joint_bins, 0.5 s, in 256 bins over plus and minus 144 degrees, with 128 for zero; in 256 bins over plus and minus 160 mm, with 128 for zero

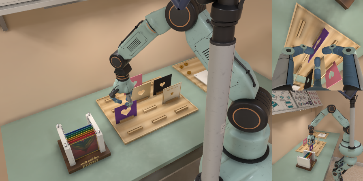R joints -28 31 100 -6 42 32, 435 237 124, 0 0 -100, 100 1 0, 25, tips 0 -19 133, 19 11 132, -18 10 133. Torso joints 273. Base. Camera -340 584 876, 69 -37 -62, -49 -87 -4

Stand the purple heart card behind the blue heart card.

128 130 128 128 126 128 37 128 129 127 125 126 127 130 127 127 128 128 128 128
